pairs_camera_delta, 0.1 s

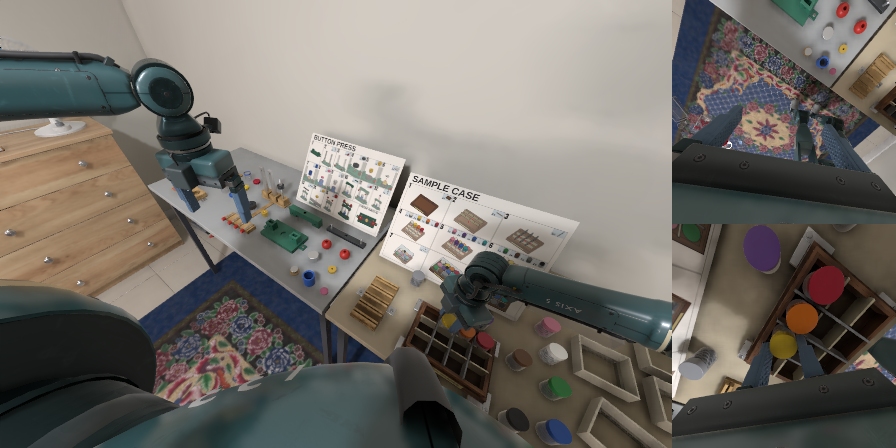R 290 245 573, 0 74 67, 17 66 -73, 34. L -230 -27 439, 0 73 68, 96 19 -20, 110. Base. Head 16 43. Camera 1406, 0 -73 -68

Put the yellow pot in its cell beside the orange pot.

R: rotation rx=+0.0 ry=+0.4 rz=+0.3 grip=+14 | base forward=+0 left=+0 turn_left=+0.0
